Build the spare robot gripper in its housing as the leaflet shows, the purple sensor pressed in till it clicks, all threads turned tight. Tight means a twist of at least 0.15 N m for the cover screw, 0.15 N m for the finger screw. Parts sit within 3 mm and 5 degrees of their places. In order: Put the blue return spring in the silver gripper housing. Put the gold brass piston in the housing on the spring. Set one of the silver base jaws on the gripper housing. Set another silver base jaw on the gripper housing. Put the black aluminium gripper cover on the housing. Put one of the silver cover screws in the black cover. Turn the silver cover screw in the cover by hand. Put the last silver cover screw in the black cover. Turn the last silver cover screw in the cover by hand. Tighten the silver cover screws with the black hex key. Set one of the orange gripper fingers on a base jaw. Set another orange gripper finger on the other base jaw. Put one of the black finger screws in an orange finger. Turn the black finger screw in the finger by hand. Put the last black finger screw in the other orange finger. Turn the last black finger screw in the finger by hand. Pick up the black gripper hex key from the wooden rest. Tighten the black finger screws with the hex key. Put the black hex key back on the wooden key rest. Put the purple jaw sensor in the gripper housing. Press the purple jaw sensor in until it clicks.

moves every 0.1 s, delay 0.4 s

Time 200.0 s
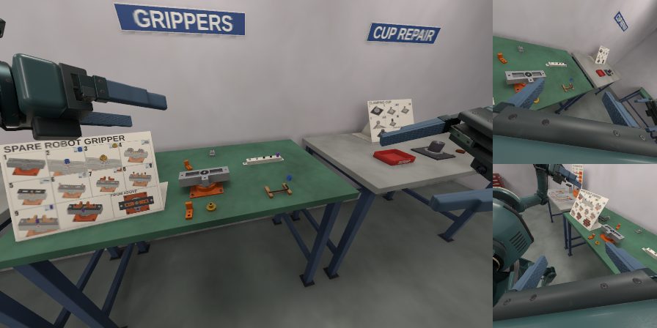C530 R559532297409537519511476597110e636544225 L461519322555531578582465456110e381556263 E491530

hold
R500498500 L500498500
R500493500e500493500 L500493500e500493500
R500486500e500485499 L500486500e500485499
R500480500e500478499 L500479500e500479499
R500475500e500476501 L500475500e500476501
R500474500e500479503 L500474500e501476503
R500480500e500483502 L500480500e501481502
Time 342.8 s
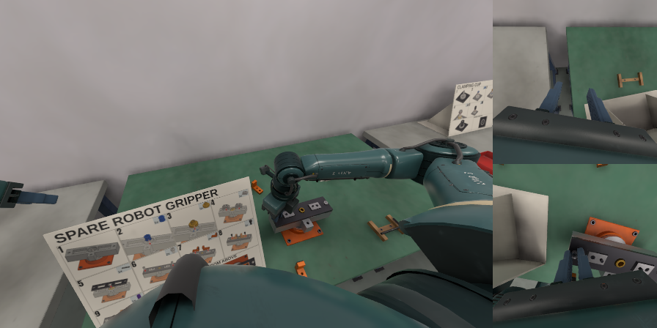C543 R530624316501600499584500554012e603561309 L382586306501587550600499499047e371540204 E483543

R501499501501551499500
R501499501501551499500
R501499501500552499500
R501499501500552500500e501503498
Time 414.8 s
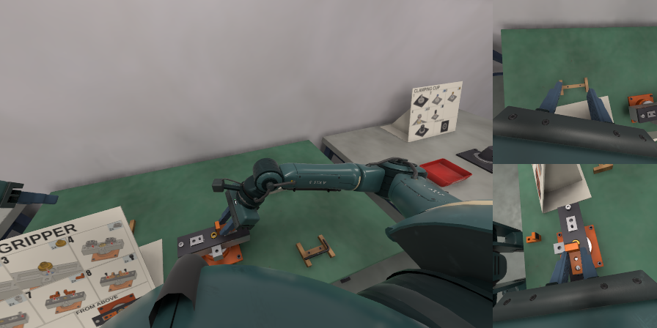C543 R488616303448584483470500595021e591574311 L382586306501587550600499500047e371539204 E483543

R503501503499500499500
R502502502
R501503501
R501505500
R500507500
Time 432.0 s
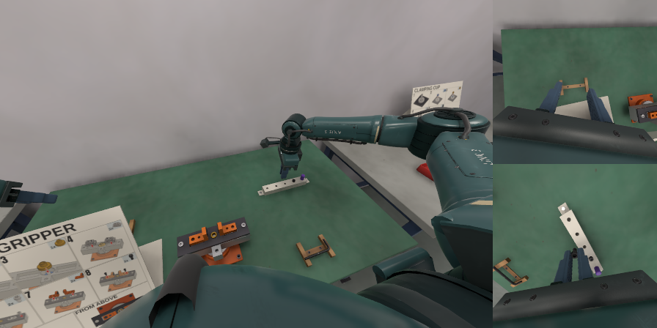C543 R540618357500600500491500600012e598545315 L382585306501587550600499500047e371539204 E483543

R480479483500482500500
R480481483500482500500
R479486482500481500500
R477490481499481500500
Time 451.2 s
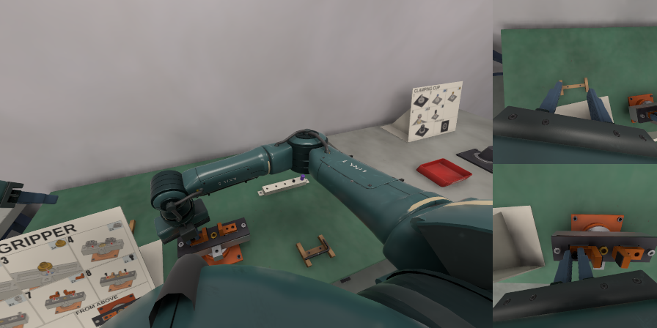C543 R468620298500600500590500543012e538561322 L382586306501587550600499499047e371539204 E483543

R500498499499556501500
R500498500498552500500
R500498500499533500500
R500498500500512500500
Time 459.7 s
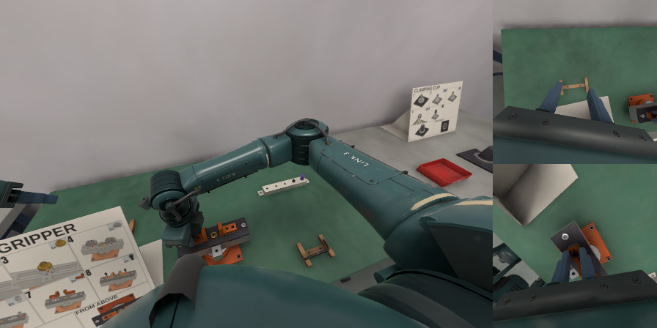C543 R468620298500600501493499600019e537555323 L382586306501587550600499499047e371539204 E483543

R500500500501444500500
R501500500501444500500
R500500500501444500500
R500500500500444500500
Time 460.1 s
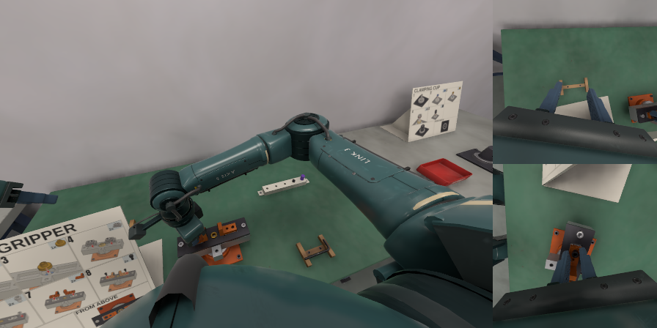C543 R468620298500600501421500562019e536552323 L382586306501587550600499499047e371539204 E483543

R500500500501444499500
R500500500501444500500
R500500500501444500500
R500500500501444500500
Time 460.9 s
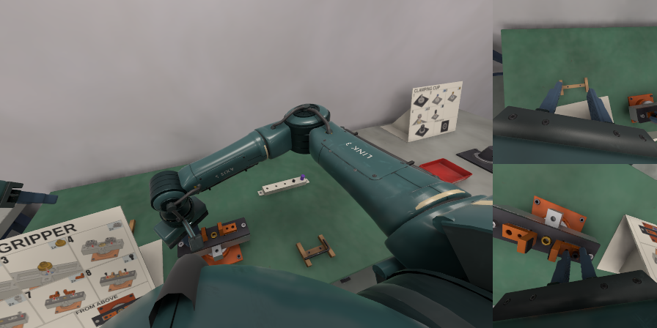C543 R468620298500600501446501416019e535547323 L382586306501587550600499499047e371539204 E483543

R500500500499550500500
R500500500499554500500
R500500500499554500500
R500500500499554500500
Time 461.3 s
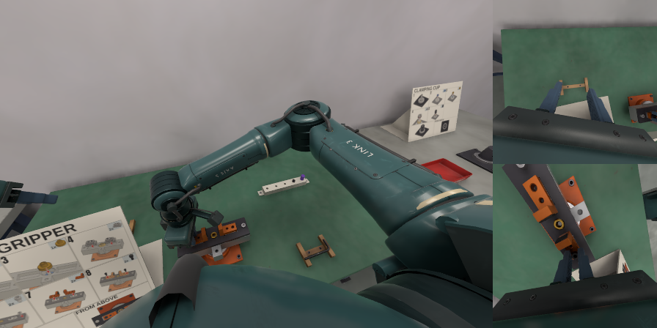C543 R468620298499600501500501400013e535546323 L382586306501587550600499499047e371539204 E483543

R500500500499554500500
R501500500499554500500
R501500501499554500500
R500500500499553500500
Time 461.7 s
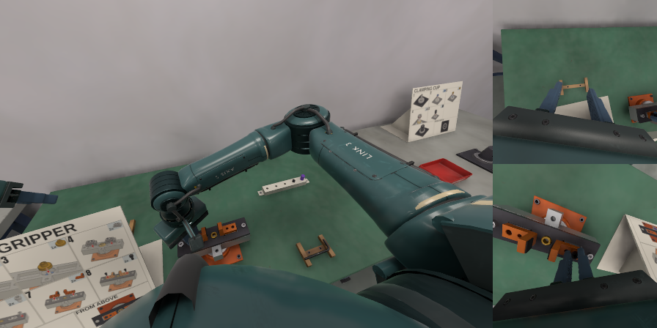C543 R468620298500600501423500436012e536549323 L382586306501587550600499499047e371539204 E483543

R500500500499553500500
R500500500499554500500
R500500500499554500500
R500499500499554500500
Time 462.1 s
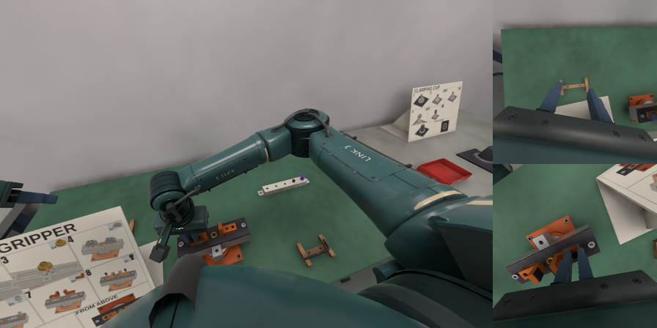C543 R468620298500600501401500511012e536551323 L382586306501587550600499499047e371539204 E483543

R500499500499554500500
R500499500500553500500
R500499499499553500500e502503500
R500499499499554500500
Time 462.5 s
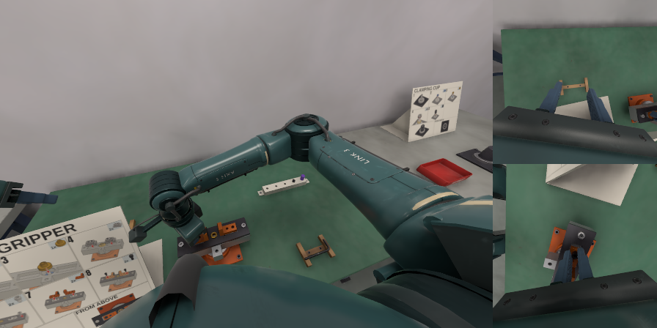C543 R468620298501600500438500579012e537554323 L382586306501587550600499499047e371539204 E483543

R500499499499554500500
R500499499499554500500
R500499499499554500500
R499499498499554500500
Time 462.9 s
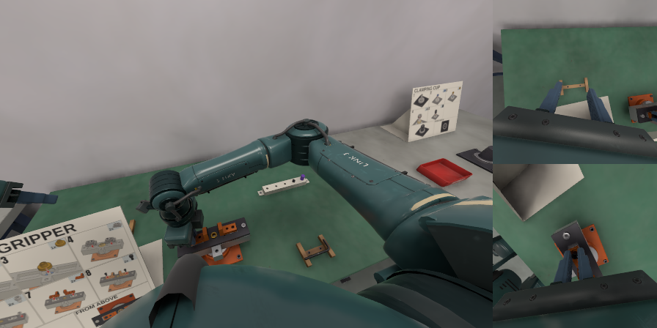C543 R468620298500600500513500599012e537556323 L382586306501587550600499499047e371539204 E483543

R499499498499554500500
R499499499499552501500
R499499500499543501500
R500499500499533500500
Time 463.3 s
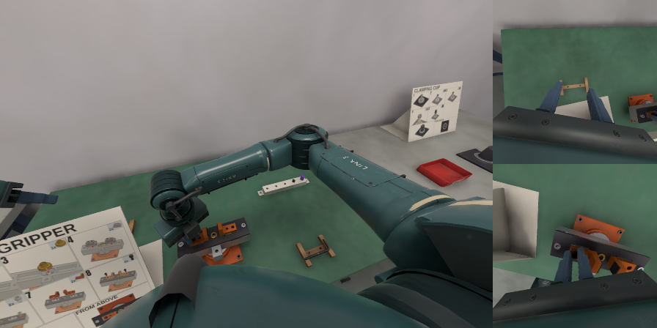C543 R468620298500600500581499559012e538560322 L382586306501587550600499499047e371539204 E483543

R500499500500528500500
R500499500500527500500
R500500500499527500500
R500500500499525500500
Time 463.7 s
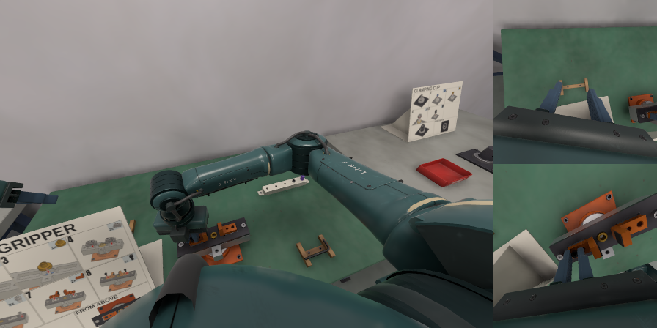C543 R468620298500600500600500495013e538563321 L382586306501587550600499499047e371539204 E483543

R500500500500516500500
hold
R500500500
hold
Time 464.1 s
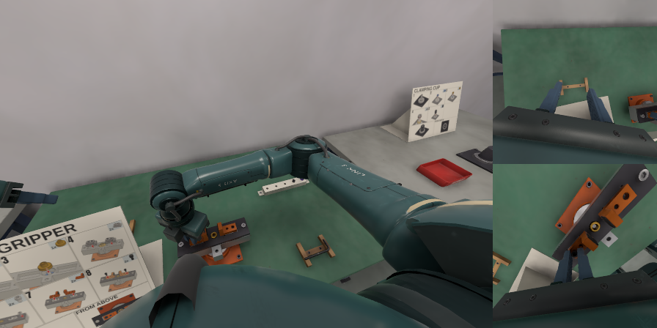C543 R468620298500600500590500456011e539566321 L382586306501587550600499499047e371539204 E483543

R500500500500500500510
hold
hold
hold
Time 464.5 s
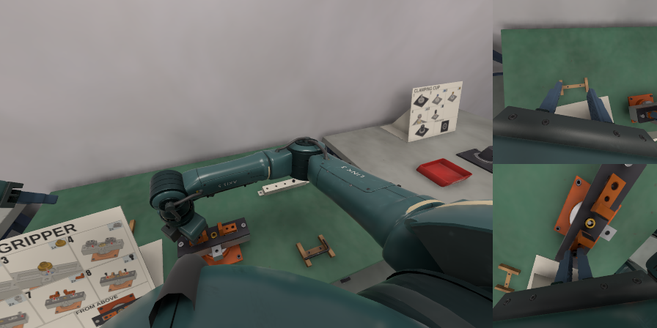C543 R468620298500600500585500448011e539566320 L382586306501587550600499499047e371539204 E483543

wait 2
R500496500
R501491500
R502484501500499500500
R504480503500498500503
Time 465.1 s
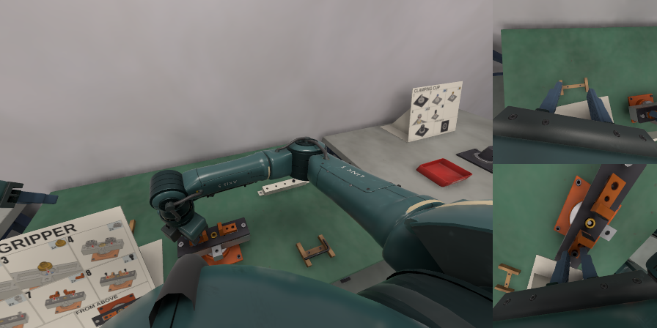C543 R468620298500600500585500448021e539566320 L382586306501587550600499499047e371539204 E483543

R508479507500495500500
R514481512500492500500
R522485517500488500500
R528489522500485500500
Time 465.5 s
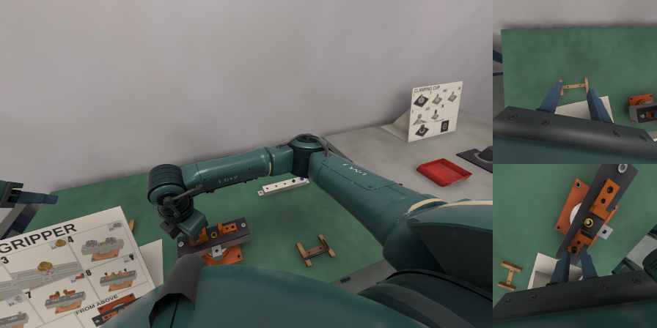C543 R469615298500600500586500449021e539564321 L382586306501587550600499499047e371539204 E483543

R531492524501483499500
R531494525501482499504
R532494525500482500500
R532494526500482500505
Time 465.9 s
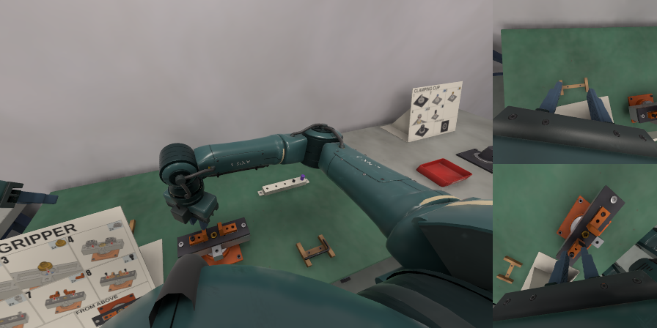C543 R476607304499600500592501462024e546559324 L382586306501587550600499499047e371539204 E483543

R532495526501482500500
R532496525501481499500
R533497525500481499500
R533498526500482499500
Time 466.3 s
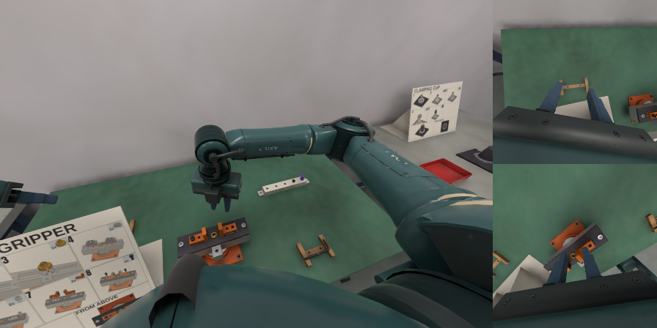C543 R491604316499600500600501491029e565555325 L382586306501587550600499499047e371539204 E483543

R533499526501482500500
R532500526501482500503
R532500526500482499500
R532501525500482499500
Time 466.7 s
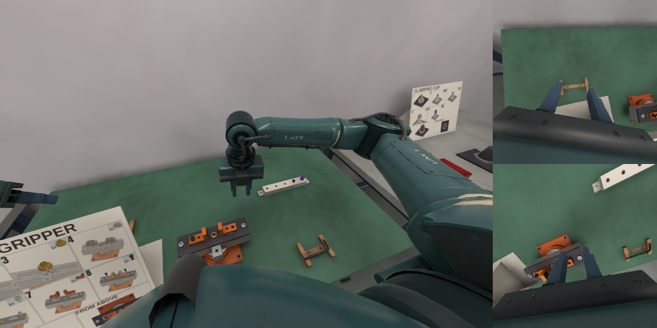C543 R506603327500600500598500518029e580553323 L382586306501587550600499499047e371539204 E483543

R532504525501482500500
R531507524501481500500e522495489
R530512524501481499500
R529516523500482499500
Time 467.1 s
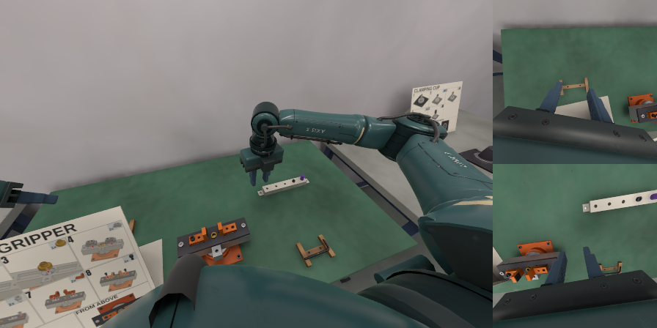C543 R520602337500600500590500544032e591551318 L382586306501587550600499499047e371539204 E483543

R529520522500482500500
R528521522501482500500
R527522521501482500500
R527522521500482499500
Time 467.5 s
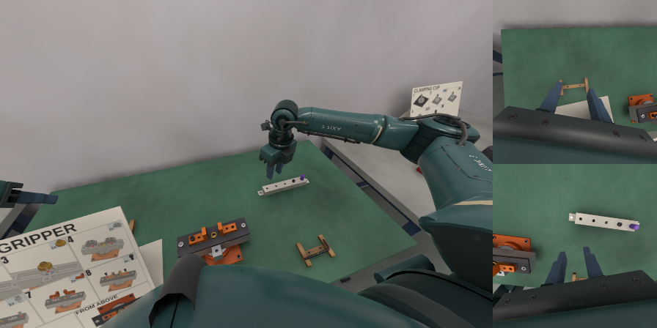C543 R533607347500600500575500567032e599551314 L382586306501587550600499499047e371539204 E483543

R527523521500481499500
R527523521501481500500
R525523520501482500500
R522523517500483500500
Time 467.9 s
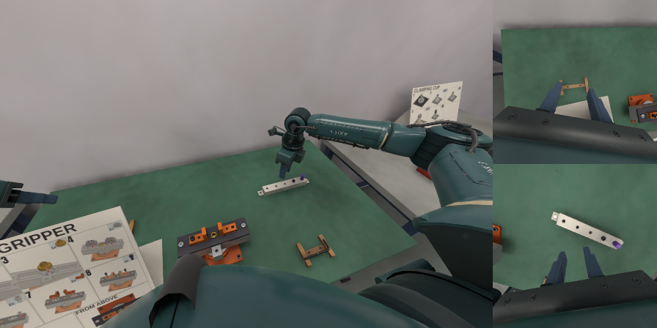C543 R545617357500600499554500584032e603553311 L382586306501587550600499499047e371539204 E483543

R517523513500485500500
R511521509501487500500
R506516504501490500500
R502511502500494500500
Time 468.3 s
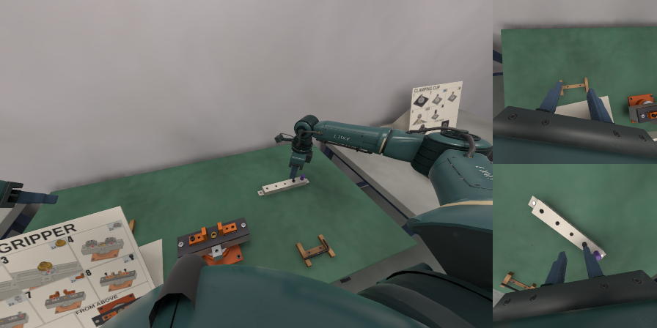C543 R555625364500600500533500595032e603555310 L382586306501587550600499499047e371539204 E483543

R500506501
hold
hold
R500501499501500500500
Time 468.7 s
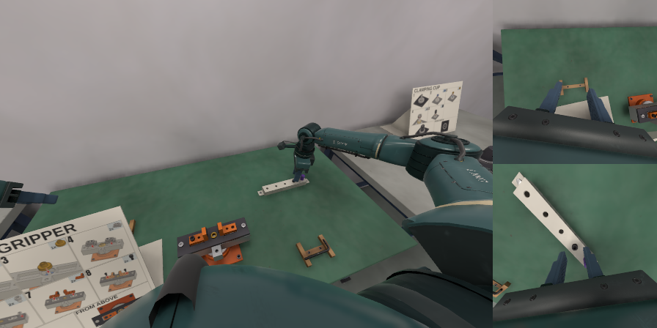C543 R559634367500600500515500599032e602558311 L382586306501587550600499499047e371539204 E483543

R500503500
R500507500
R499509500500500499500
R499510499
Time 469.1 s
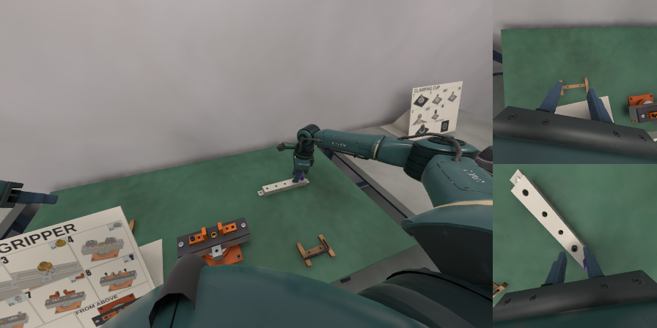C543 R559635367500600500515500599032e602559310 L382586306501587550600499499047e371539204 E483543

R499509500
R500507500
R500505500
hold
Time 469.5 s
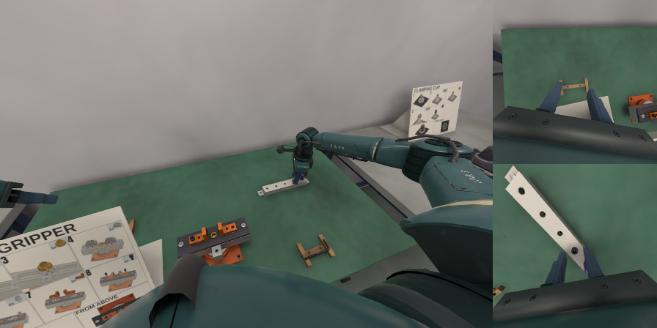C543 R559637367501600500515500599032e601560311 L382586306501587550600499499047e371539204 E483543

hold
R500502500500500500468
hold
hold
hold
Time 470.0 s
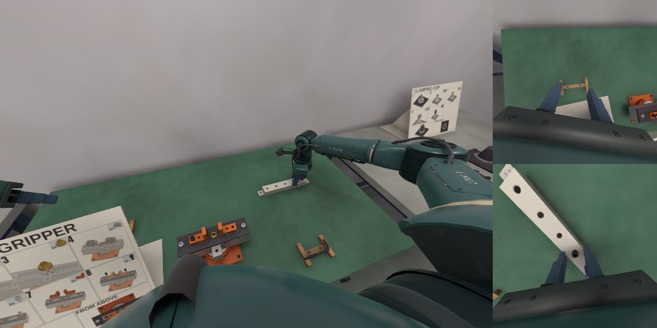C543 R559640368501600500515500599032e600561311 L382586306501587550600499499047e371539204 E483543

hold
hold
hold
hold
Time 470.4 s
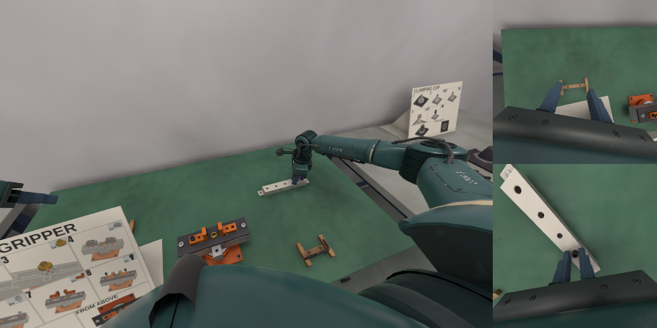C543 R559640367501600500515500599012e600561311 L382586306501587550600499499047e371539204 E483543

R500498501
R500492501
R500484500501499500500
R498478498500498500500
R495477495500495500500
R492479492500491500500
R488485487500487500500
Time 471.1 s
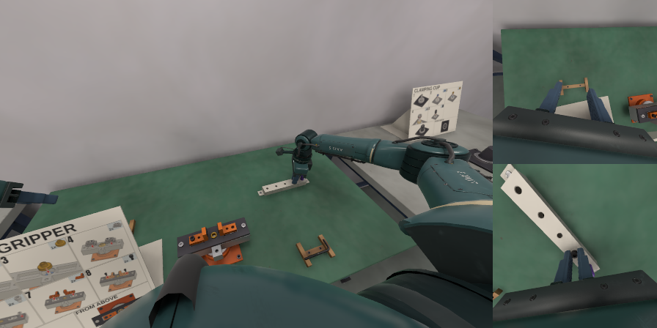C543 R559638367501600500514499599012e601559310 L382586306501587550600499500047e371539204 E483543

R484489484500484500500
R482492483500483500500
R481493482499482500500
R481494482499481500500e499494502
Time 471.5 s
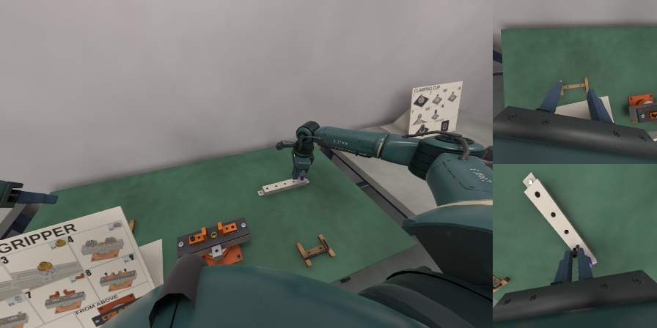C543 R556629365500600501504499600012e604556310 L382586306501587550600499499047e371539204 E483543

R481493482500481500500e497496503
R481493482500481500500e498497502
R481494481500482500500
R481494482500482500500
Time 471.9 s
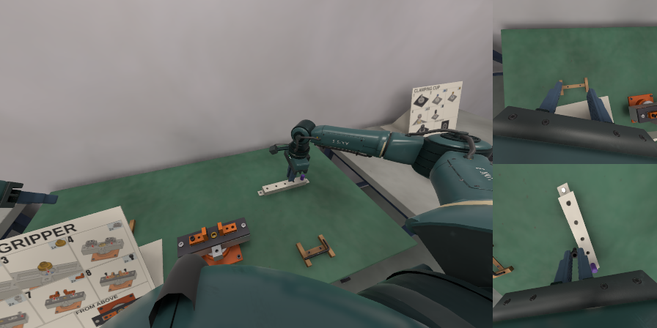C543 R549625358500600501482499598012e604556310 L382586306501587550600499499047e371539204 E483543

R481493482500481500500
R481493482500481500500
R481493482500482500500
R481493482499482500500
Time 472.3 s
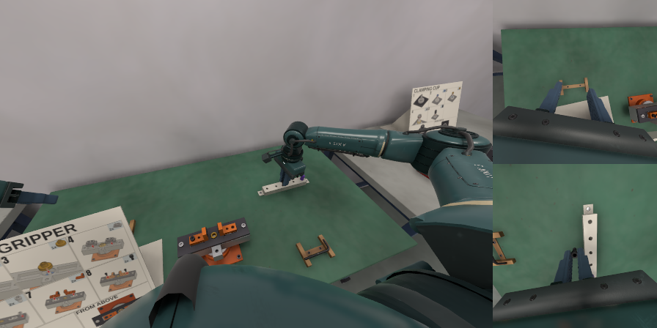C543 R541623350500600501455499589012e603554311 L382586306501587550600499499047e371539204 E483543

R481493481499481500500
R481494482500481500500
R482494482500481500500
R482493482500482500500
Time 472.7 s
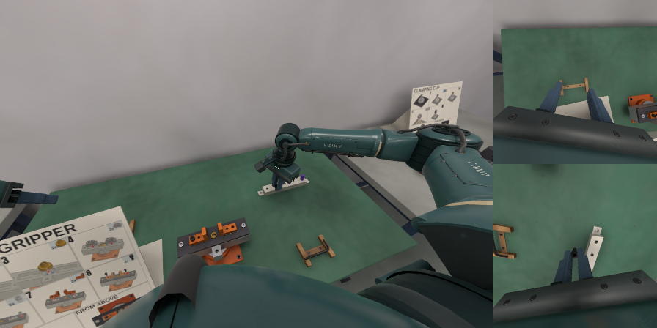C543 R532619342500600501429499571012e599554314 L382586306501587550600499499047e371539204 E483543

R481493481500482500500
R481494481500481500500
R481494482500481500500
R481493482500482500500
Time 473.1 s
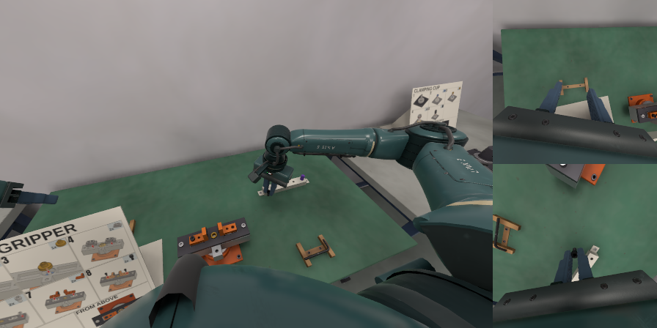C543 R524617334500600501412500548012e595554316 L382586306501587550600499500047e371539204 E483543

R481493482500482500500
R482493482500481500500
R482494481500481500500
R481494481500481501500
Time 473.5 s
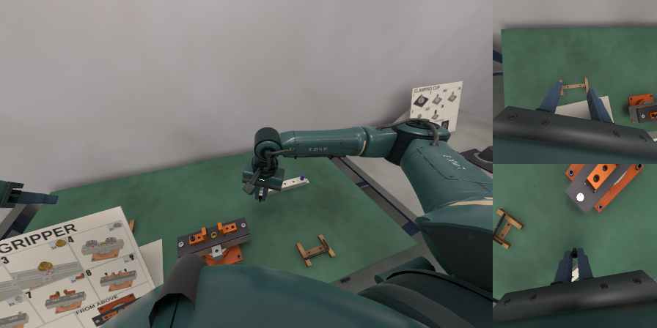C543 R515614326500600501402500522012e588553319 L382586306501587550600499500047e371539204 E483543

R481493481499482501500
R481493482500482500500
R482494483500481500500
R484498484500481500500e481495505
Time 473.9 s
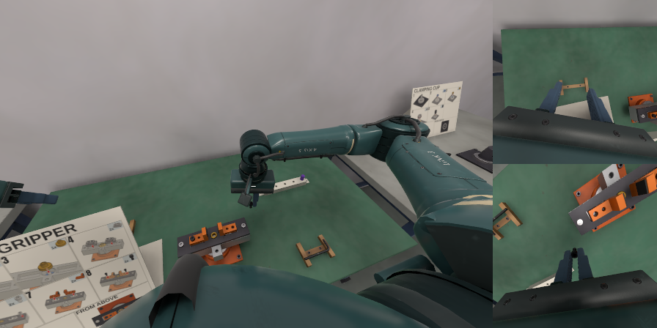C543 R507611318500600501400500493012e581553322 L382586306501587550600499500047e371539204 E483543

R487502486500482500500e483499503
R491507490500484500500e488501502
R494510495500486500500e493504501
R497510498500490500500
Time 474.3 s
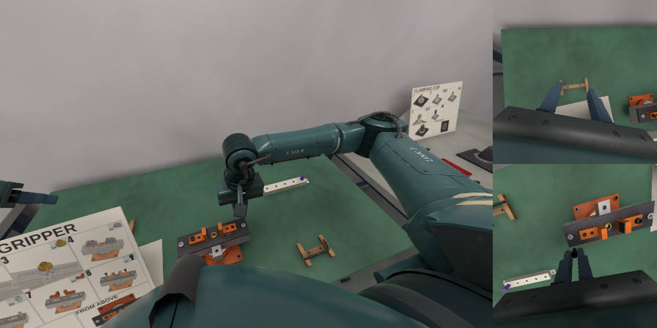C543 R500609312499600500405499469012e574552324 L382586306501587550600499500047e371539204 E483543

R499507499500494500500
R500504500500497501500
hold
R500500500500500500500
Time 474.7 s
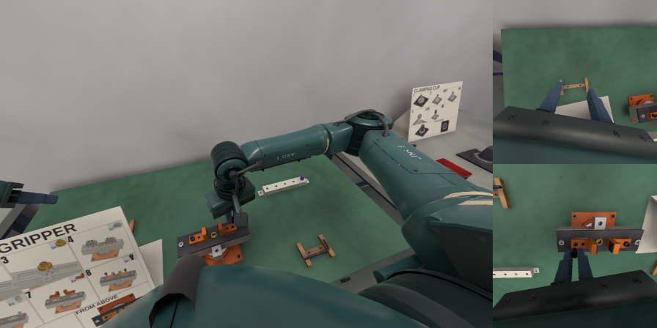C543 R496611307500600500416499445012e568553325 L382586306501587550600499500047e371539204 E483543

hold
R500500500
R501501499501500499500
R501501498501500498500
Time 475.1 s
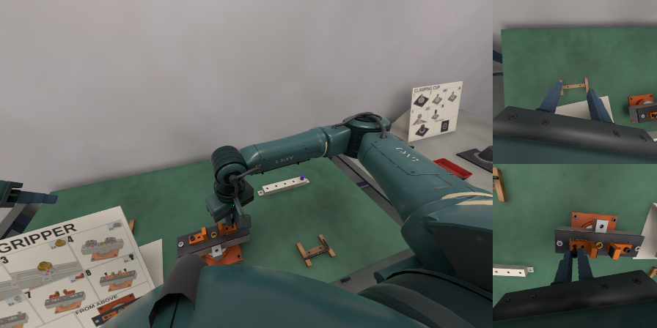C543 R496613307499600500419499442012e568553325 L382585306501587550600499499047e371539204 E483543

R500502498
R500503499
R500505500
R500507500
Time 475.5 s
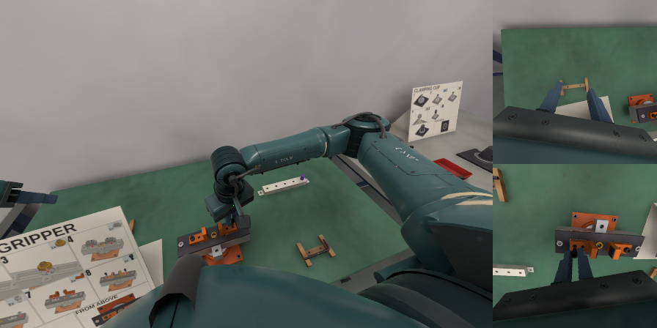C543 R496613307500600500419500442012e567553325 L382586306501587550600499499047e371539204 E483543

R500508500
R500507500
R500507500
R500507500
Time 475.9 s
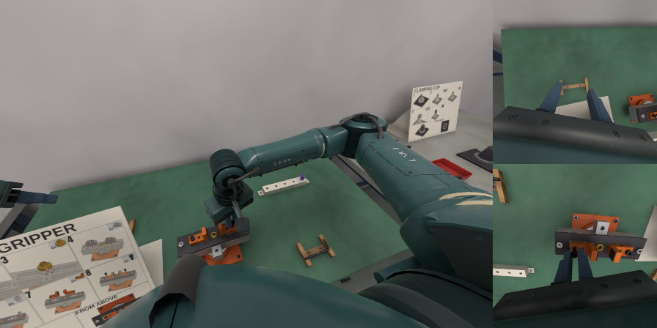C543 R496615307501600500419501442012e567554325 L382586306501587550600499499047e371539204 E483543

R500506500
R500504500
hold
hold
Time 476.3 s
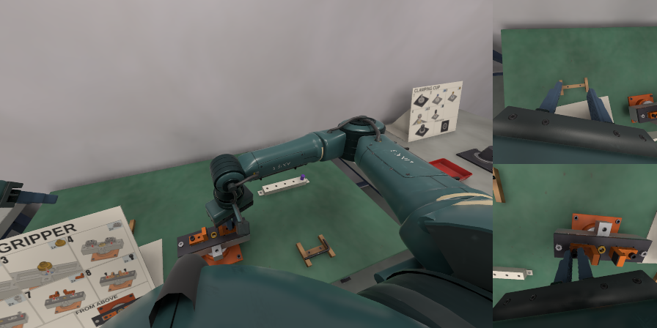C543 R496618307501600500419501442012e567556325 L382586306501587550600499499047e371539204 E483543

R500502500
R500502500500503500500
R500502500499522500500
R500502500499542500500
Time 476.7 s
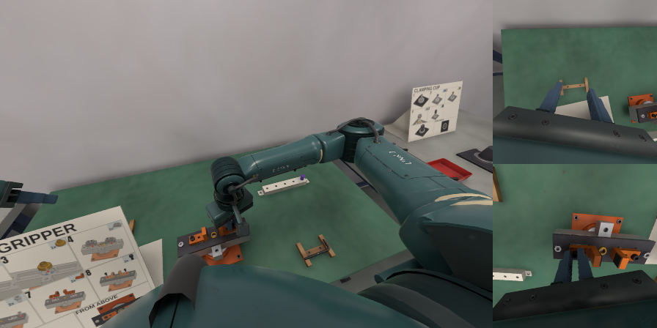C543 R496619307501600501419501442012e567556325 L382586306501587550600499499047e371539204 E483543

R500502500499552500500
R500502500500554500500
R500502500499554500500
R500502500499554500500
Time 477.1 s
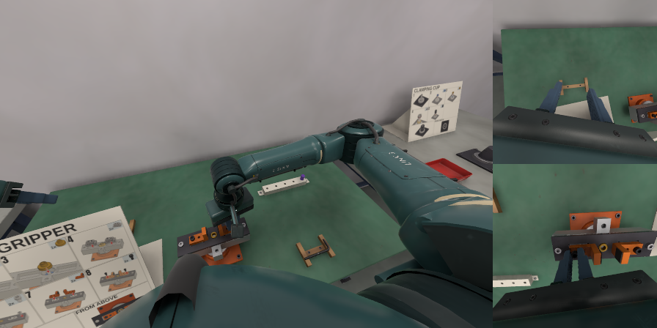C543 R496619307501600500405501470012e567558325 L382586306501587550600499499047e371539204 E483543

R500502500499555500500
R500502500500555500500
R500502500500554500500
R500502500500554500500
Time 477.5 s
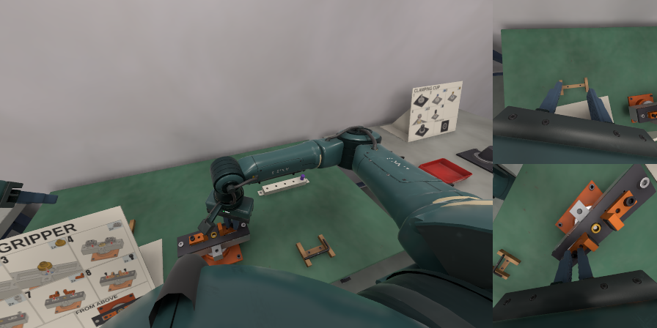C543 R496619307501600500412501547012e567562324 L382586306501587550600499499047e371539204 E483543

R499502500499554501500
R499502500499554501500
R500501500499555500500
R500501500499555500500
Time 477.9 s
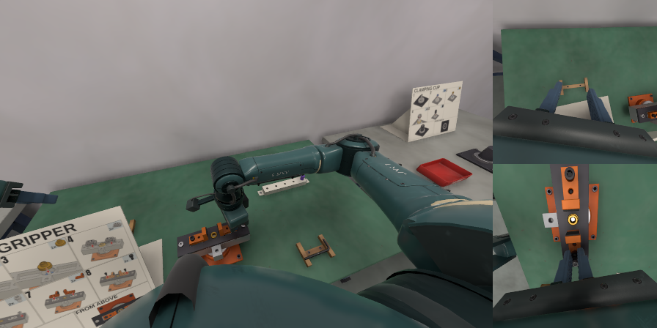C543 R496619307501600500472500596012e568566322 L382586306501587550600499499047e371539204 E483543

R500501500500554500500
R499501500500554500500e500509496
R499501500499554500500
R499501500499554501500
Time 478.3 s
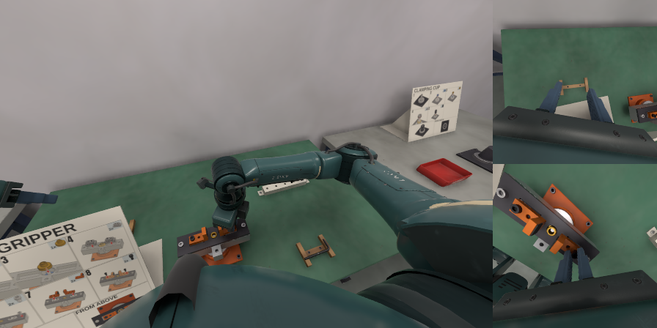C543 R496619307501600500541500591012e568570321 L382586306501587550600499499047e371539204 E483543

R500501500499554501500
R500501500499554500500e500502499
R500501501499555500500
R500501501499555500500
